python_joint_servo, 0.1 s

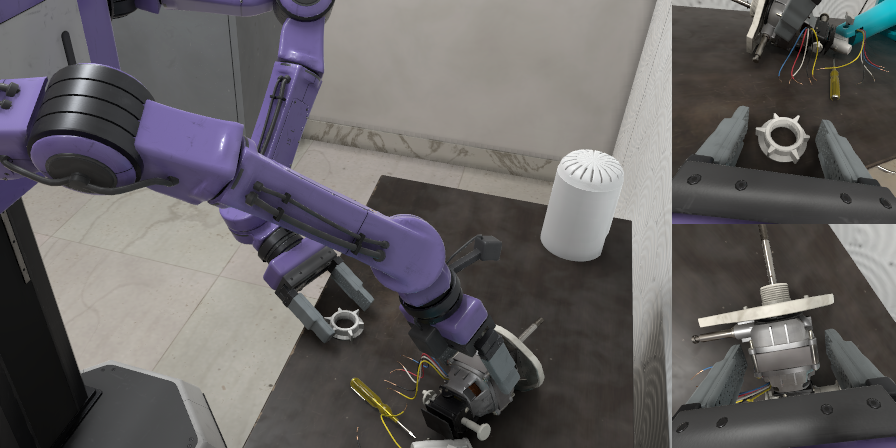R joints 102 -9 25 53 132 30 -28, 698 -19 68, 45 17 -88, 81 -50 32, 87. L joints 88 25 39 111 -39 73 111, 504 55 21, 83 -36 -42, -40 -92 0, 75. Torso joints 680. Camera 712 -618 725, -25 75 -61, 95 32 0
right.servo_j([1.779, -0.150, 0.434, 0.918, 2.298, 0.529, -0.495])
right.gripper.move(0.087)
left.servo_j([1.534, 0.432, 0.672, 1.937, -0.689, 1.282, 1.936])
left.gripper.move(0.075)
torso.move(0.680)

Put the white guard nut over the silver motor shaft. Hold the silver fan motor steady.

right.servo_j([1.778, -0.150, 0.434, 0.917, 2.298, 0.530, -0.495])
right.gripper.move(0.051)
left.gripper.move(0.041)
